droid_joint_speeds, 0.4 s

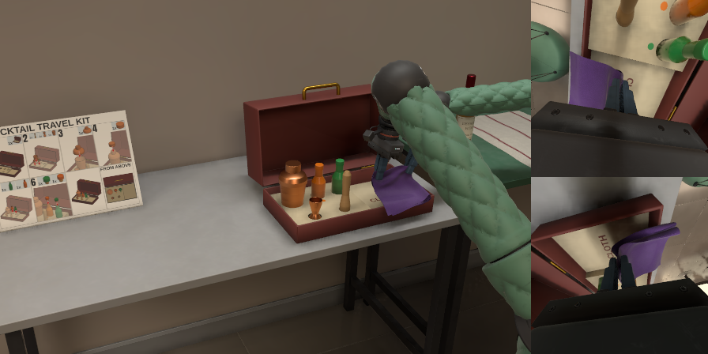R joints -44 112 51 121 111 -65 -15, 657 -332 119, 18 33 -93, -87 48 0, 7. L joints 132 -7 -126 87 -47 68 131, 709 -239 119, 8 15 -98, 87 -49 -1, 3. Torso joints 448. Base. Camera -47 1292 956, 55 -71 -45, -79 -61 0

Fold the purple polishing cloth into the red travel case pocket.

[-0.20, 0.09, -0.14, -0.26, -0.03, 0.23, -0.26, 0.94, -0.45, -0.06, 0.12, -0.38, -0.37, 0.15, 0.03, 0.96, -0.002, 0.000, 0.000, 0.000]
